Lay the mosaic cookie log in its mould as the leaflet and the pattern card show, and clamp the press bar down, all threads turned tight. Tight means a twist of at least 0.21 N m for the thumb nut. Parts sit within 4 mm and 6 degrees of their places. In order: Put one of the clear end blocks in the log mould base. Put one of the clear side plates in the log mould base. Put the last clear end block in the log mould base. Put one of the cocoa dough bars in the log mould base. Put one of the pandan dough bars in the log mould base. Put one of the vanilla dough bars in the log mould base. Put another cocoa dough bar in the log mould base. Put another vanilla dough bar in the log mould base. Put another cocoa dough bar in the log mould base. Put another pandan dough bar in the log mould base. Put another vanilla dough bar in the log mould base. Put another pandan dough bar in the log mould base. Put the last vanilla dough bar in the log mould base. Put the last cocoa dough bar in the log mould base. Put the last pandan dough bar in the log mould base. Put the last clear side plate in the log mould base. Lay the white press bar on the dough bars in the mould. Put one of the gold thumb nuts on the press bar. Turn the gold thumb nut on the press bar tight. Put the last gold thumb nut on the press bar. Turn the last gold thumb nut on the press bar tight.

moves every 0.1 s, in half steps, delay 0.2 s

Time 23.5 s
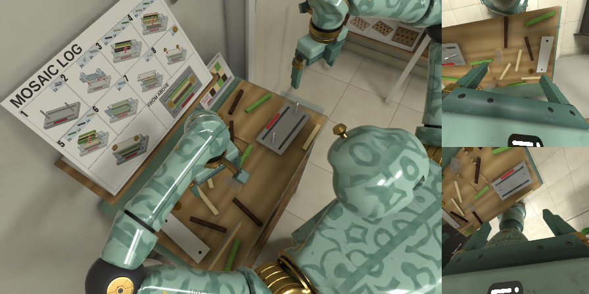C560 R545655388500600500581500558110e614623393 L483677328500600500419500441110e448630264

hold
B500496504
B501486515
R503500501 L503498501 B503473530
R505500502 B504461543
B505452553
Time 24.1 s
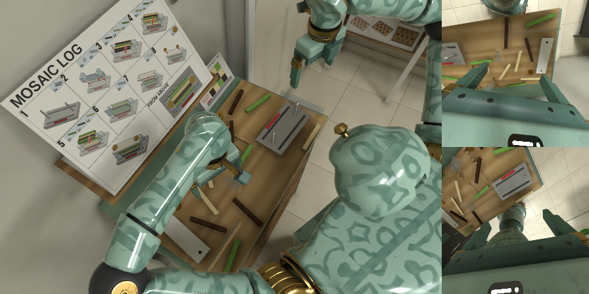C560 R544654389500600500580500561110e614623396 L484677327500600501421501439110e450630263

B507445561
B508442565
B508442565
B506446559
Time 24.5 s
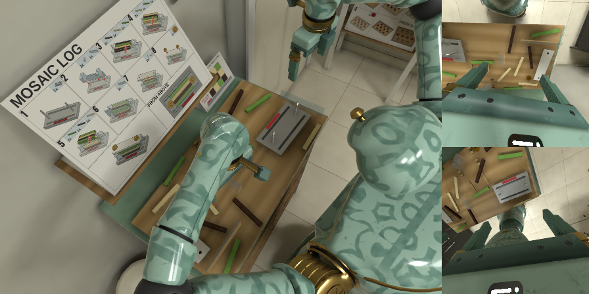C560 R542654397500600500569500573110e609623413 L492677326500600501432500427110e467630258

B505453552
B504463541
B502475527
hold
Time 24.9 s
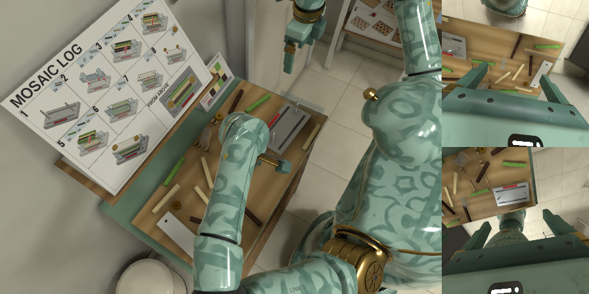C560 R538655405500600500556500583110e601623432 L500677327500600500445500417110e488630254

hold
hold
hold
hold
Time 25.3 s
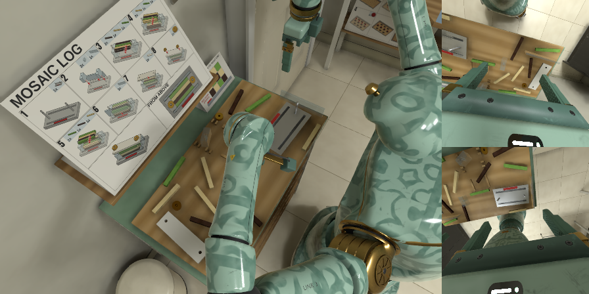C560 R537655406500600500553500585110e598623437 L502677326500600500448500415110e494630254

hold
hold
R485492495501498502460
R467492493501496504460
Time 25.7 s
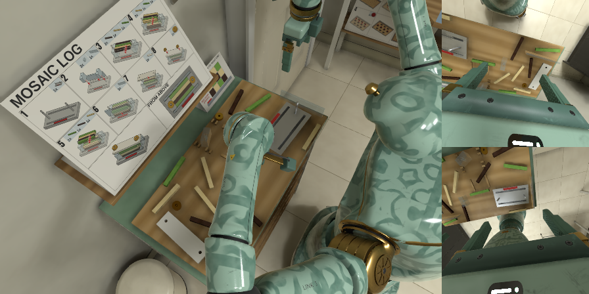C560 R537655406500600500553500585110e599623437 L502677327500600500448500415110e494630254

R446516486501494508462
R427546480502492512500
R420570479504490516500
R420580479505488519500
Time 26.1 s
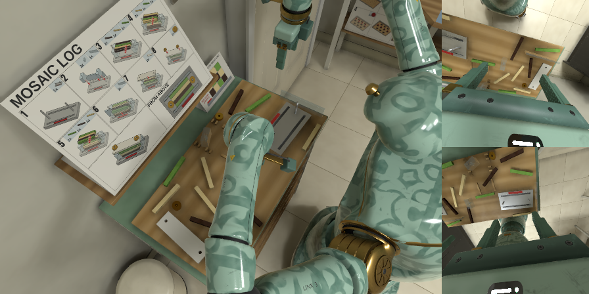C560 R528656404496600501550501587068e594623435 L502677327500600500448500415110e494630254

R421582478506486521500
R424584479506484521500
R426586478506484521500
R427584480506484523500
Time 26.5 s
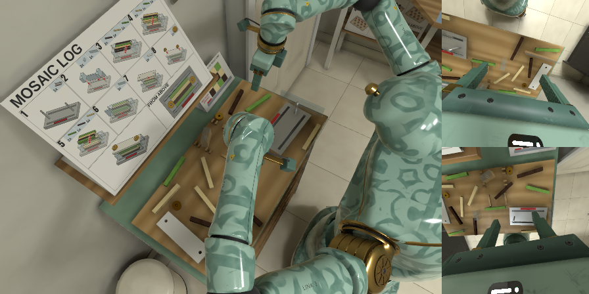C560 R509675400482598504540503592068e580634435 L502677327500600500447500415110e494630254

R427584480508484523500
R427584480508486523500
R426586478508486521500
R427586480508486521500
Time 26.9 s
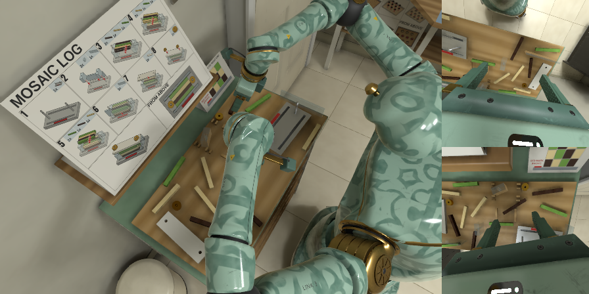C560 R495691396469595507531503595068e573642435 L502677327500600500447500415110e494630254

R427582480509488518500
R431576481508490516500
R438564482505492513500
R448550485503494509500
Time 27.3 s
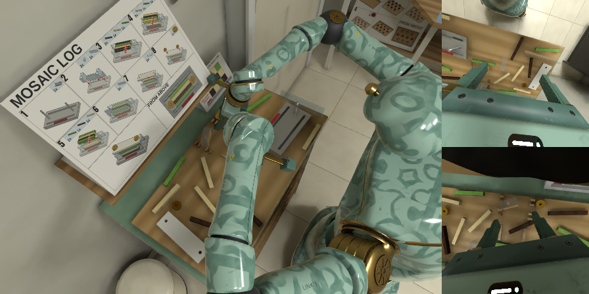C560 R479709392457590509522501598068e563654431 L502677327500600500447500415110e494630254

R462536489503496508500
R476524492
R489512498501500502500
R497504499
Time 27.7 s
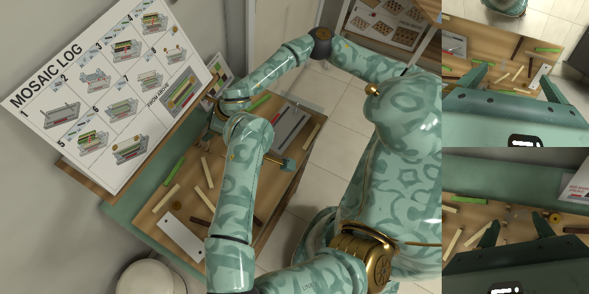C560 R469719390451587509518499598068e556662424 L502677327500600500447500415110e494630254

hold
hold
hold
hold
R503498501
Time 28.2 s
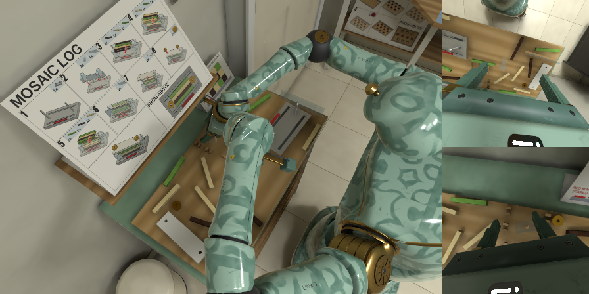C560 R468720389451587510518499598068e555663423 L502677327500600500447500415110e494630254

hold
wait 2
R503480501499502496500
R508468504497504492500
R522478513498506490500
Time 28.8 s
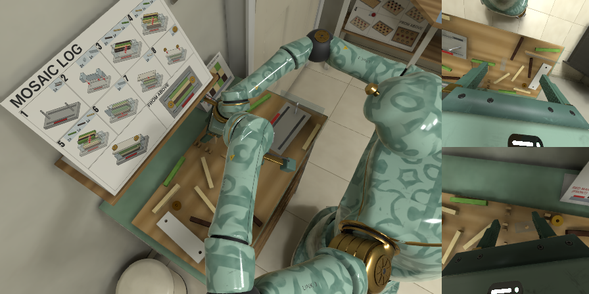C560 R468720390451587510518499598068e556662423 L502677327500600500448500415110e494630254

R534500522498506488500e513498519
R528516519498504490500
R517522511498502494500
R508514504
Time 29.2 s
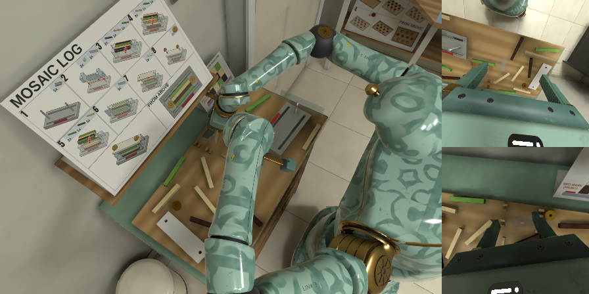C560 R472716392457590510522500598068e557660425 L502677327500600500448500415110e494630254

hold
hold
hold
R500512500499500498500 L498498494500504500460e533462490
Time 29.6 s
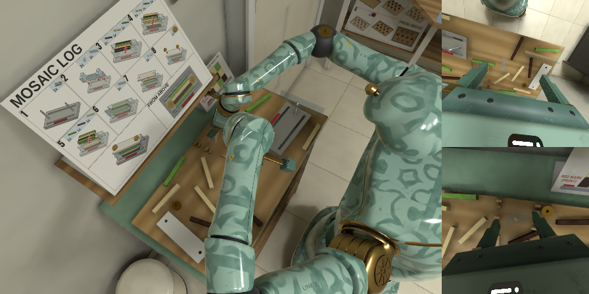C560 R474719394460591509522500597068e558662427 L502677327500600500448500415110e494630254

R500522500 L495496493500506500460e538456488
R502518499500502500500 L499494496501502502460e523476492
L500498500500500500460
L500500500500500500460
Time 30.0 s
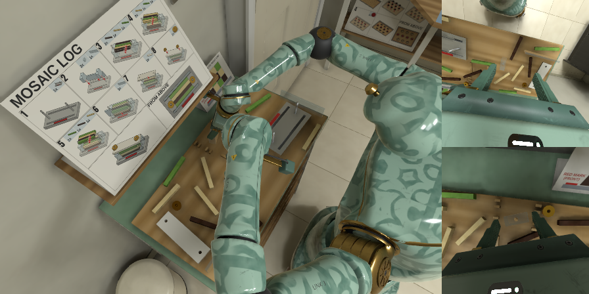C560 R474722394460591509523500597068e558663426 L501677326500600500445500416068e499624253

L502500499500500500481
hold
hold
hold
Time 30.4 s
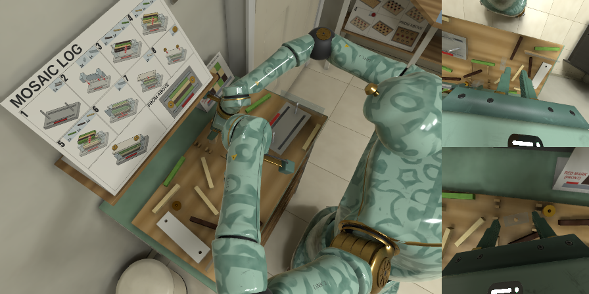C560 R474723394460591509523500597068e557664426 L501677326500600500446500416020e499624253

R501516502 L498518494500512500500e483522495
R503534501500498500500 L496540489500526500500e468546488
R500538500 L486562480502548499500
R499528498 L479574467503566501500
R501512497 L472580453501582502500
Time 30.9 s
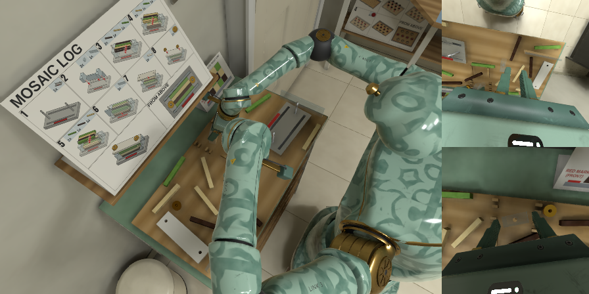C560 R474728394461591509523500597068e557667426 L500683324500600500435500424020e494632251

L468578442501592502500
L463572435500596500500
L460566432499594503500
L463560439499590503500
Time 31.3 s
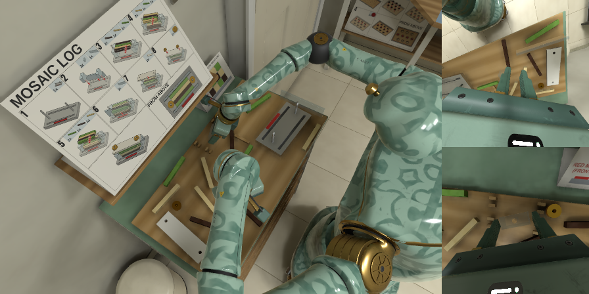C560 R474730394460591509523500597068e557668426 L494698316500600501405500468020e491647242

L468552448501584502500
L476544458500568500500
L482540468499550503500
L489534481499532503500
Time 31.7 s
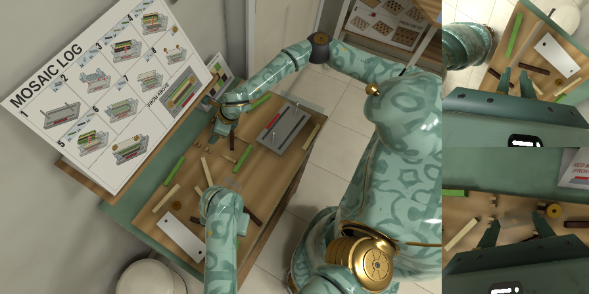C560 R474730394460591509522500597068e557668426 L486711303500600502406500533020e495662230

L497526491500516500500
L499514496500506500500
hold
hold
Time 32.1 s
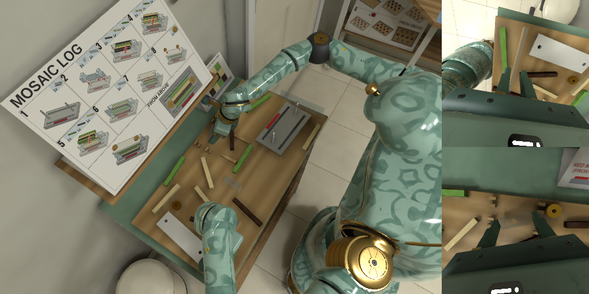C560 R474730394460591509522500597068e557668426 L483719298500600501418500557020e498667226

hold
hold
hold
L503498501
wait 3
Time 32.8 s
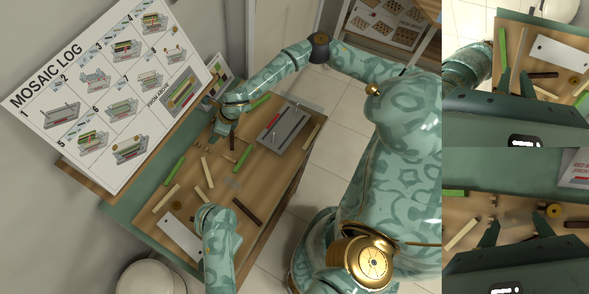C560 R474730394460591509522500597068e557668426 L483720298500600501418499557020e497667226

R502500499500500500479
hold
hold
hold
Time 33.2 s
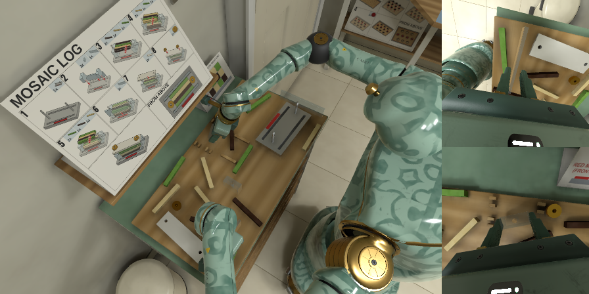C560 R474730394460591509522500597056e557668426 L483719298500600501418499557020e497667226

R500492500 L499504498
R500482500 L497516497497498499500
R512464504497508499500 L497528497
R534450511494524496500 L499536498
R558444517490542491500 L501534497
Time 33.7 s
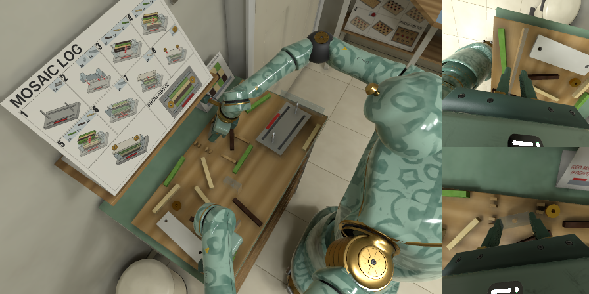C560 R474728394461591509523500597056e557667426 L483722298501600500417501556020e497667226

R580452521489558487500 L504528499
R593460525488570485500 L502518499
R595466527490578485500
R593470525493582486500 L502500499
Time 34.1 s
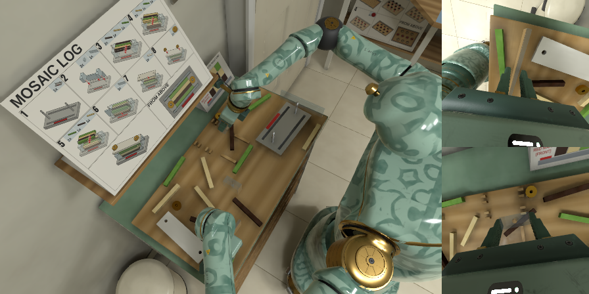C560 R488718398470594514554504584056e562659431 L483729298501600500417501556020e497669226

R591472526495582487500e526476518
R591472526500584489500e525478516
R590472524505584490500e525478514
R592472524509584490500e526476514
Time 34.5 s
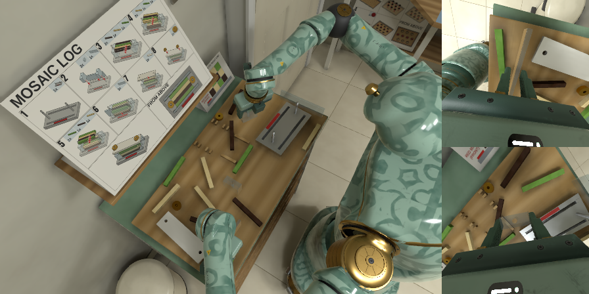C560 R507711403489597521592501540056e569653436 L483729298501600500417501556020e497669226

R593474525512582491500e530480517
R594476525515576494500
R595480527518570496500
R588486525516560496500
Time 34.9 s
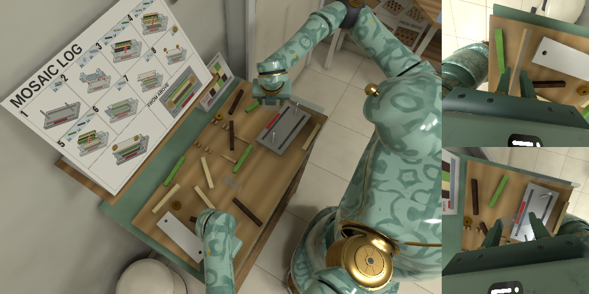C560 R526706408509596528598496481056e575648440 L483729298501600500417501556020e497670226

R578496520514548497500
R559508515512532498500
R538516510508518497500
R521516505502508499500
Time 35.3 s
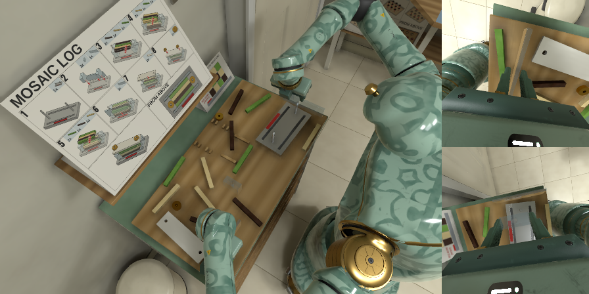C560 R543704413523592532583499444056e583646444 L483729298501600500417500556020e497670226

hold
hold
hold
R502502499502502499500
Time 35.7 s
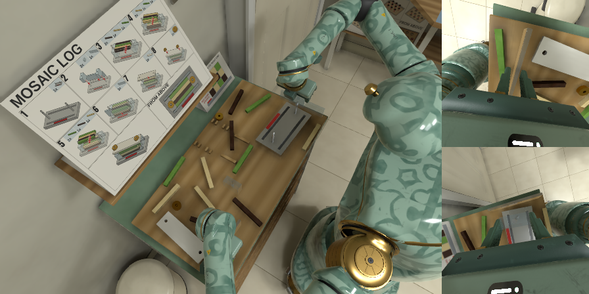C560 R547707414525592532580500440056e586648446 L483729298501600500417501556020e497670226

R502506499
R500514500
R500520500
R502520499
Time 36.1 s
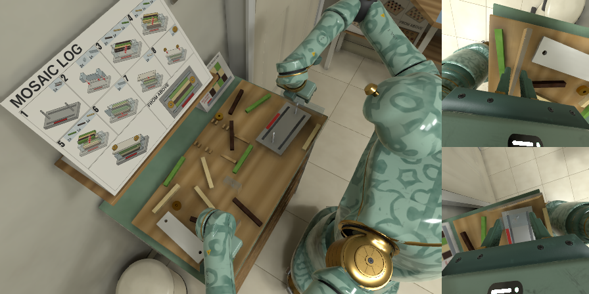C560 R547709414525591532579500439056e585649446 L483729298501600500417500556020e497670226

R502518499
R502516499
R502512499
hold
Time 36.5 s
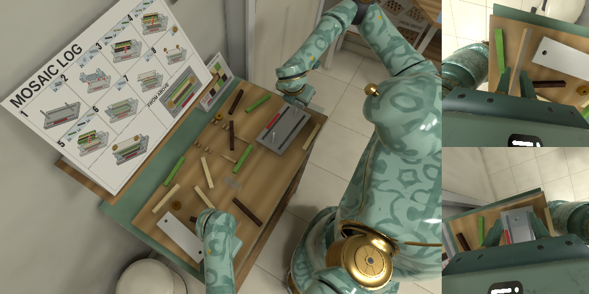C560 R547712414525591532579500439056e584651447 L483729298501600500417500556020e497670226

R500500500
hold
hold
R502528499
R502556499
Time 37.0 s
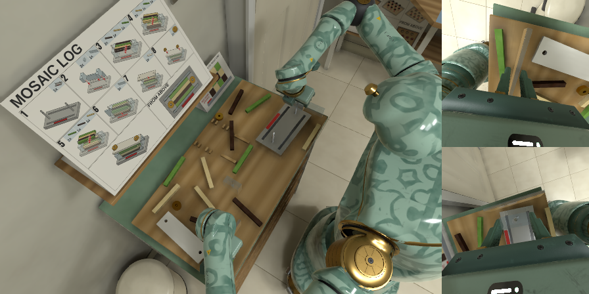C560 R547714414525591532579500439056e584652447 L483729298501600500417500556020e497670226

R502560499
R502544499
R502522499
hold
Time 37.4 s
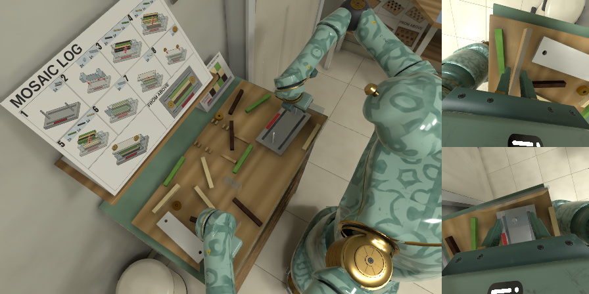C560 R547723414526591533579500439056e582658447 L483729298501600500417501556020e497670226

hold
R502500499500500500510 L500500500500500500480
R502500499500500500508
hold
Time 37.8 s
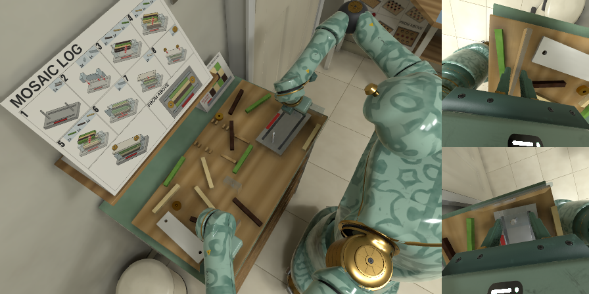C560 R547726414525591533579500439056e582660447 L483729298501600500417500556020e497670226

hold
R500496500 L502496499
R500488500 L502488499
R500476500e504490500 L503476503
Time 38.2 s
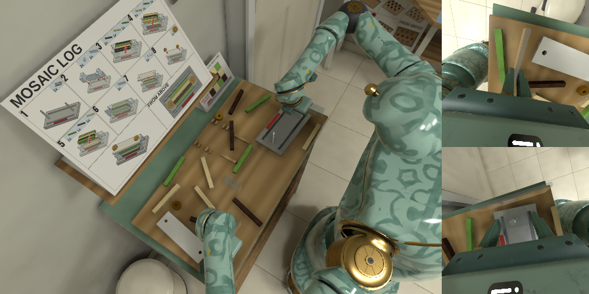C560 R547726414525591533579500439064e582660447 L483729298501600500417500556007e497670226

R500458500498500501500e512484504 L515460524
R498446505495500504500e518474504 L530452553
R492442524488500509500 L548460583e450456574
R487444545481500513500 L561474601500502500500e443454600
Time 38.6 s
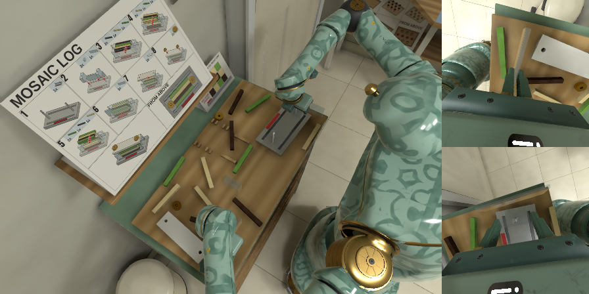C560 R547719414524592532579500439064e585656448 L485723301501600500417500556007e494666231

R484454559477500517500 L566484610
R482466562475500520500 L566488610
R481474563477500519500 L565490612502502499500
R484484561480500516500 L567492612
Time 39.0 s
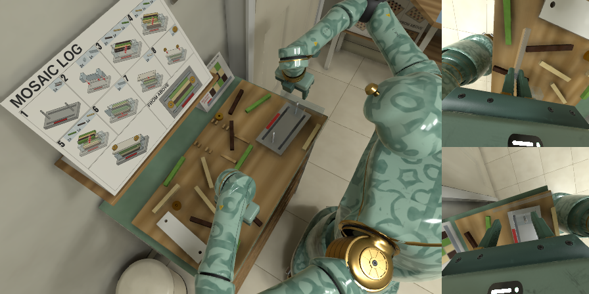C560 R544710422516597520579499439064e595654452 L496719319500600499418500557007e485659248

R486496554483500513500 L567494612502502499500
R489508545487500511500 L567494612502504499500
R493516526492500507500 L567496612
R497520510 L568498614504502499500
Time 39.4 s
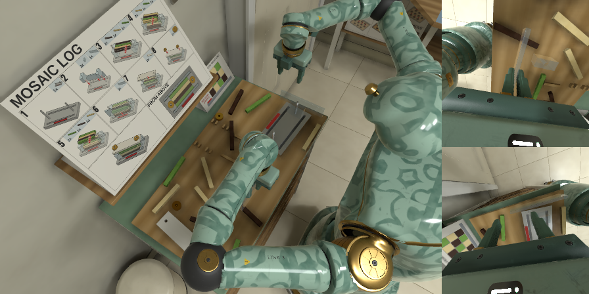C560 R541706435504600505580499439064e607657456 L510717343500600499418500558007e480652277

R500514500499500503500 L565500612504502499500
L565500612
L564502611502502499500
L562506603
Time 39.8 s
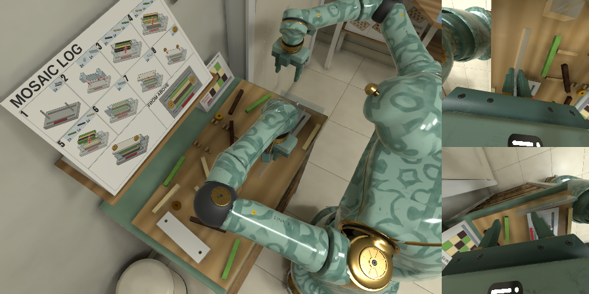C560 R539710438501600501580500440064e609660457 L524717366500600499420501559007e486650306

L552512588
L540516568
L526518546504502499500
L515518529
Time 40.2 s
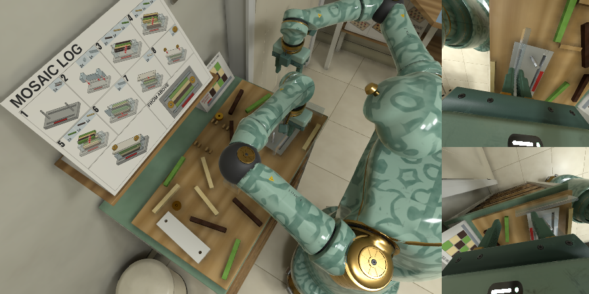C560 R540710438500600501580500440064e609660457 L537718387500600498420501560007e499652327

L507512512
hold
hold
hold
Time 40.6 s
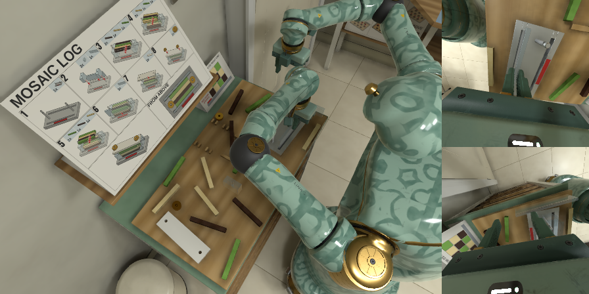C560 R540710438500600501580500440064e609660457 L541722394501600500421501561007e503655333

L500500500
hold
L503504501
L505508502
L504512500
L502512499500498500500
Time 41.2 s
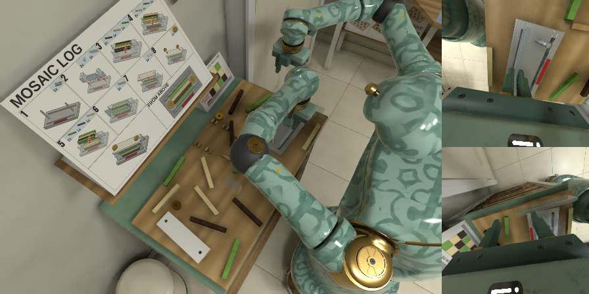C560 R540710438500600501580500439064e609660457 L542723394501600500421501561007e503656333

L502510499
L502508499
L502508499
L502508499
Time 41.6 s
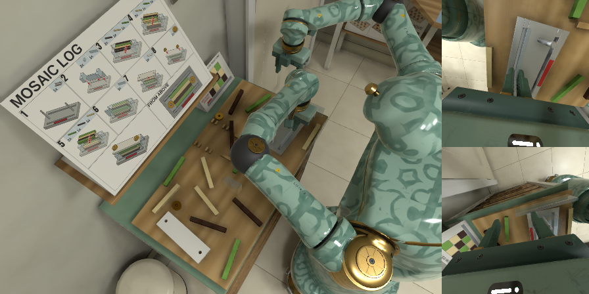C560 R540710438500600501580500439064e609660457 L542725395501600500420501560007e503658334

L502504499
L502500499500500500500
hold
hold
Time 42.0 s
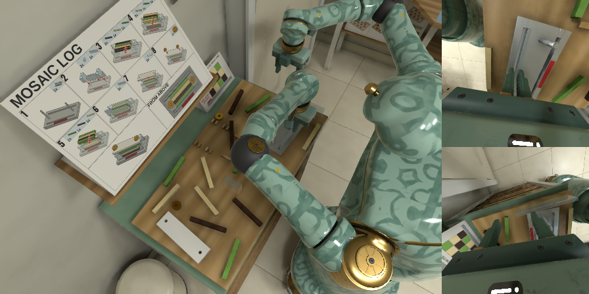C560 R540710438500600501580500439064e609660457 L542727395501600500420501560007e504658334

L502498499500500500529
hold
hold
hold
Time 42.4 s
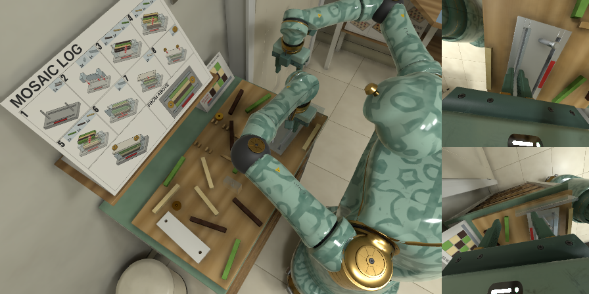C560 R540710438500600501580500440064e609660457 L542727395501600499420501560024e504658334

L499494498
L499482498
L497462497500496500500
L493440492500492500500
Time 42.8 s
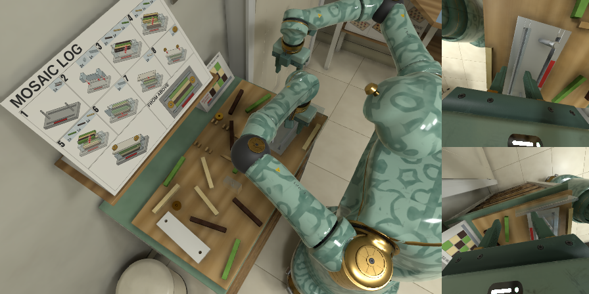C560 R540710438500600501580500439064e609660457 L542726395501600499420501560036e504658334

L473436474500476500500
L443448444501454502500
L423466424500434500500
L416482418500424500500
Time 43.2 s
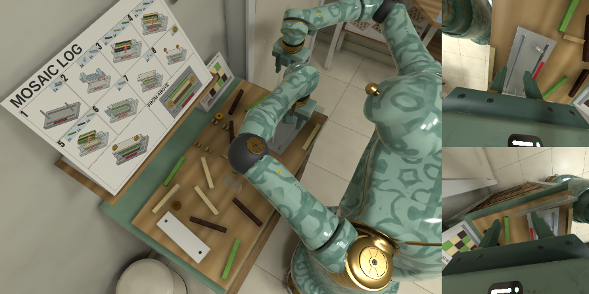C560 R540710438500600500580500439064e609660457 L538715391501600500413501550036e502650330

L417494420498418501500
L420500421497416499500
L420504421499414498500
L419510419498416501500
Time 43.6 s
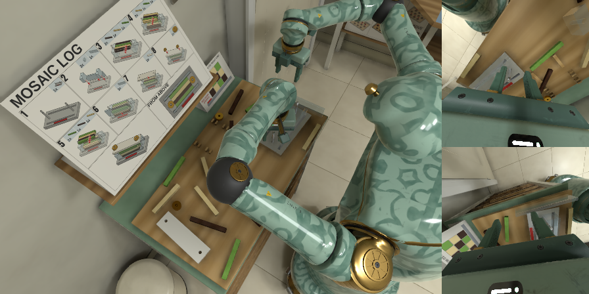C560 R540710438500600500580500439064e609660457 L520711374500600501400500496036e493641311

L421514420498420501500
L424516426500426500500
L430520432500438500500
L442524442498454501500
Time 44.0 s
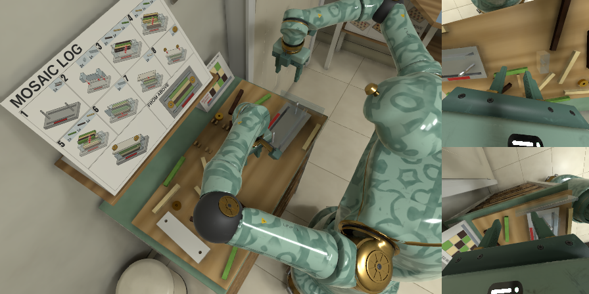C560 R540710438500600500580500439064e610660457 L501714356500600502424501435036e487637287

L457524458498470501500
L474524476500486500500
L489520487500494500500
L496510495
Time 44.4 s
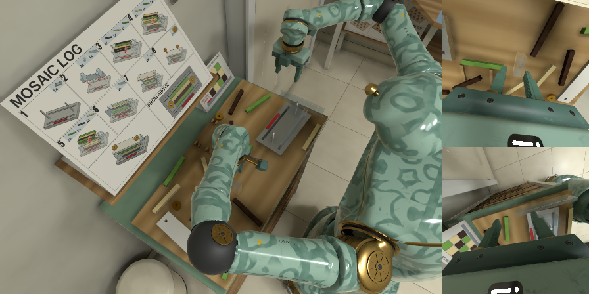C560 R540710438500600501580500439064e610660457 L491718348500600502442501418036e485638279

hold
hold
hold
L500514500
L500528500498500501500
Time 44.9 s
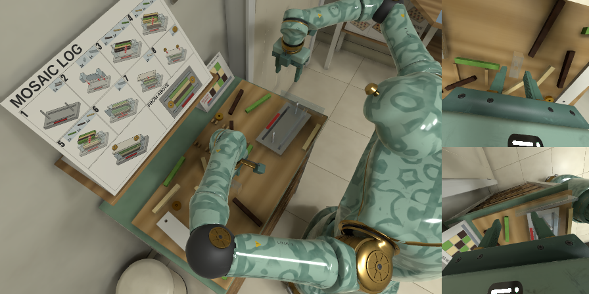C560 R540710438500600501580500439064e610660457 L490721347500600501443501418036e485640278

L500536500
L500536500
L499532498
L500524500
